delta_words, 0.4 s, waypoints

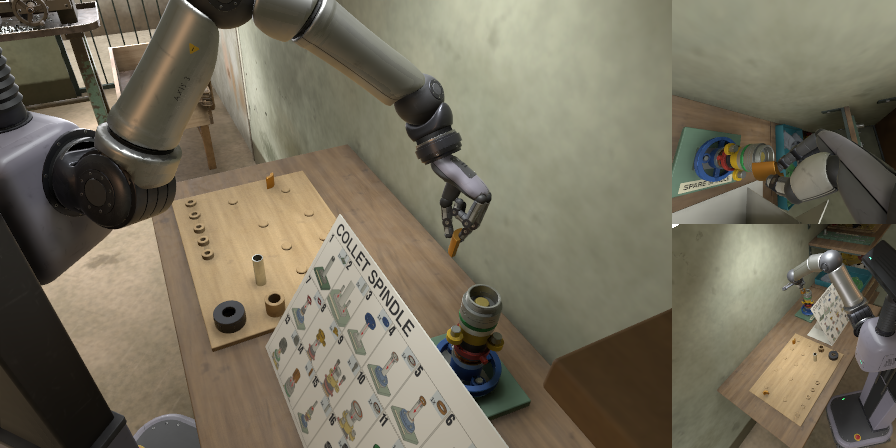R 174 453 544, -17 94 -30, 87 0 -49, 0, tips 12 29 104, 14 46 106, 5 37 55, -8 35 48. Base. Camera 730, -1 62 78, 100 1 0

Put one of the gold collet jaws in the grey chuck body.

R right 27 down 11 near 48 cw 11 open 1t501508497i502492497m500500500r500500500
